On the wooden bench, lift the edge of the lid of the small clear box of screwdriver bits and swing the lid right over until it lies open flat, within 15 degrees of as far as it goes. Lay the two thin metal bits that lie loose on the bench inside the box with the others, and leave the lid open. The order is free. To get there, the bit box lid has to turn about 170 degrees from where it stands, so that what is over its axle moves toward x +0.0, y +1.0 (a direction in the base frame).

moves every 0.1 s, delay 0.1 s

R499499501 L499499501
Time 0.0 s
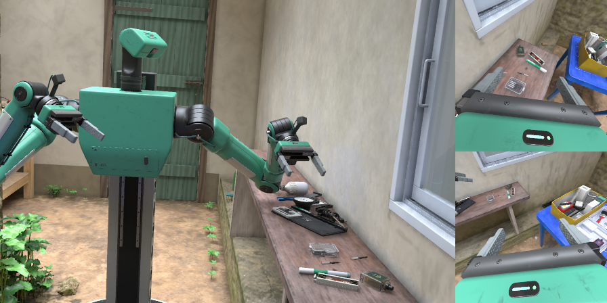C510 R414555563583545467466493406110e317605597 L568579607532550419407499463110e552611723

R499496501 L499496501
R499490501e500491500 L499489501e501490499
R499481501e500483501 L499480501e500481500
R498475502e500476500 L499474501e501475500
R498474502e500476499 L499473502e502476498
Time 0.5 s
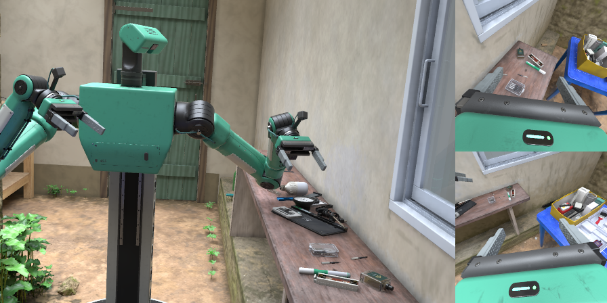C510 R414548563583545467466493406110e317599596 L568572607532550419407498463110e552604722

R499475501e500477499 L499475501e502477498
R499480500e500480501 L499480501e499479501
R499488501e499488503 L499488501e497485502
hold
hold
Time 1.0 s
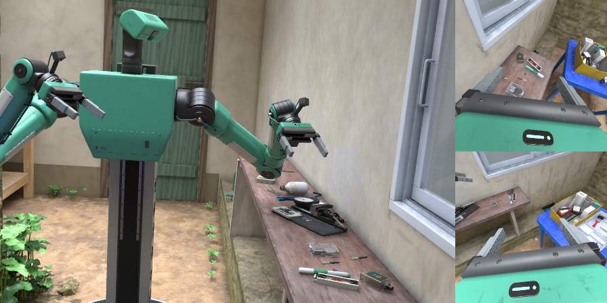C510 R414540563583545467466493406110e317590597 L568564607532550419407498463110e551596723

hold
hold
R499499501 L499499501500500500497
R503502502499501498500 L499504500501498501500
R509506503499501495500 L500510499502496502491
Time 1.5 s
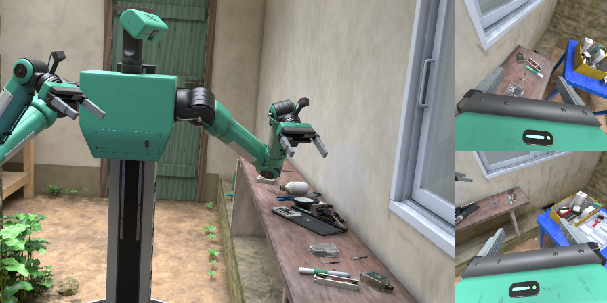C510 R415540563583545466466493406110e317590597 L568564607532550420407498462107e552596723

R519512505499502490500 L501521497503492503500
R527518507498504487497 L503532496505489505486
R533522509497505484500 L502543494505487508500e501502496
R537524511496504482500 L501548492504487510484e499505494
R539526513497504481500 L498550491503487511500e497509491
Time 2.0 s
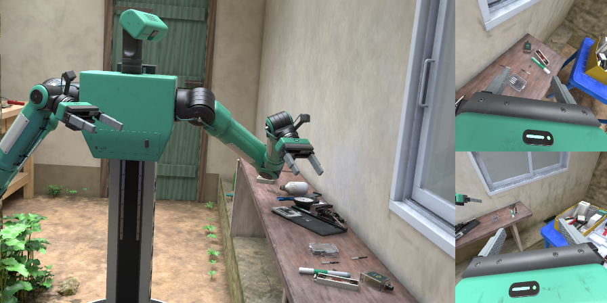C510 R428549565588525460459497409107e325605605 L569581604540559430416493446074e552597722

R540527515497504482497 L496547490503487512488e497511487
R540528517497503483500 L495542491503486512500e499511484
R540529518497502483500 L496535492503486511491e502510481
R540529519497501484500 L496529494504486510500
R539529519497500486496 L497524496505485509493
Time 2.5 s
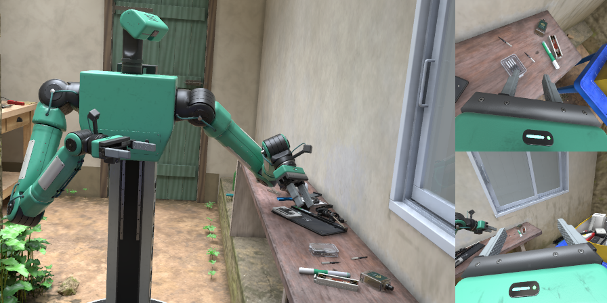C510 R449563572589494454455506411104e344630632 L568604599542571444435481426047e550602715

R538530520497499488500 L497520497506484508500
R538532521498498490500 L498518497507484507496
R537532521498497492500 L498516497507485506500e513494476
R537532521497495493497 L499515498507485506500e518485479
R537533521497494495500e499496489 L499513499507484506500e520481479
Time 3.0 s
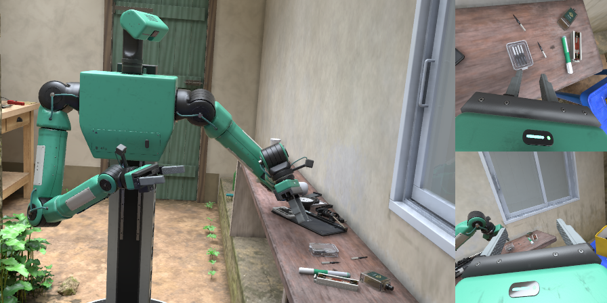C510 R470580582587475458459511409097e354637650 L567615597545582466461484409036e554604702

R536535521498493497500e498494478 L499512499507484505500e519482477
R535536521498491499500 L499511499507484505500e517483476
R534537520497490501500 L499510499507484505500e515484476
R534538519497489503500e503478449 L499508500507484504500e513485477
R534539520497488504497e509474447 L499507501506486503500e510487480
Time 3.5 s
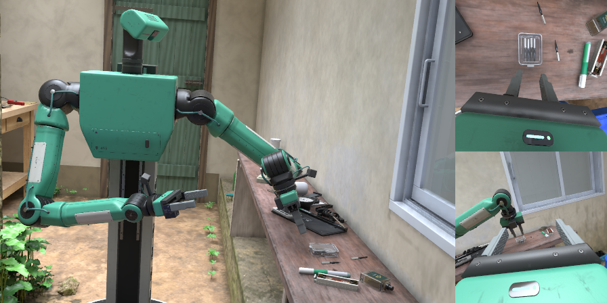C510 R492601594592471474475507403097e353630631 L567622596544590493494496400036e564593688

R534540519497487506500e516469447 L499505501504490502500e507490485
R533540518497487507500e523467451 L499503500503493502500e505493490
R529537516497487508500e527467458
R524532514498489507500e527470467 L499499501
R516522510499492506500e522477477
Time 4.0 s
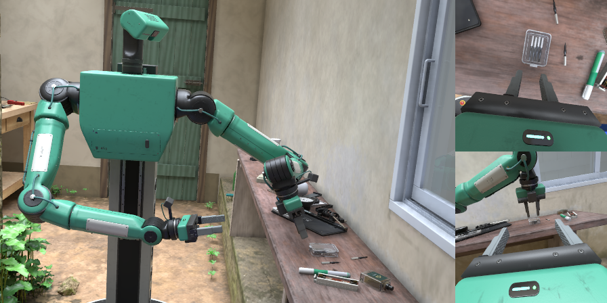C510 R508620601598480495495501400094e361618612 L568624596542591503505500400036e567590683

R510513506499495504500e515486487
R504505503499497502500
hold
hold
hold
